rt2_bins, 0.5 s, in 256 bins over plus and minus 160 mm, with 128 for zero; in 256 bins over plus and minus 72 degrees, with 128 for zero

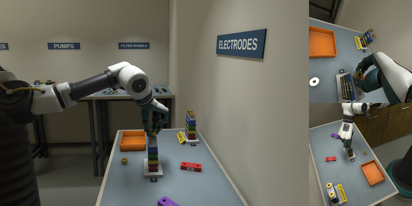R 503 -513 139, -1 0 -100, 95 32 -1, 18, tips 15 30 124, 24 63 126, 6 63 125, -10 42 56, -22 41 51. Base. Camera 110 -1108 432, 54 80 -26, 83 -56 0

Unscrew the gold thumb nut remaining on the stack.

0 129 129 128 128 127 169 246 128 128 128 128 128 128 128 128 128 128 128 128 128 128 128 128 128 128
